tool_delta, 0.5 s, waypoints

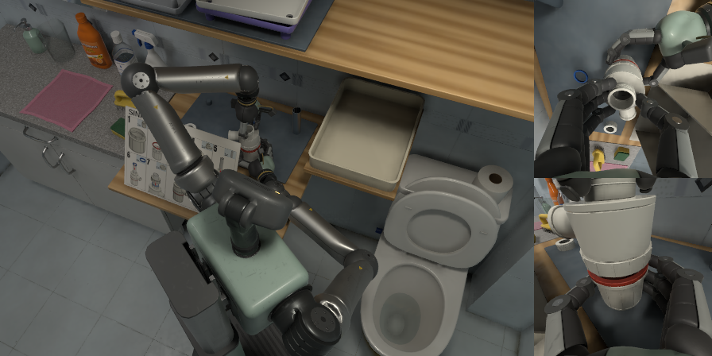R -110 1293 982, -33 21 92, 94 -1 34, 61, tips 0 -44 145, 23 38 147, 0 35 146, -23 34 146. L -117 1183 986, -6 100 5, -31 2 -95, 35, tips 0 25 145, 23 -18 145, 0 -27 147, -23 -17 145. Base. Camera 1339, -4 83 55, 100 4 0

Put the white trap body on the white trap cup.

R500500500500500500485t500528494i500481497m500484497r500484497 L498500501509503616485t500492498i500500500m500513496r500500500 B500500500
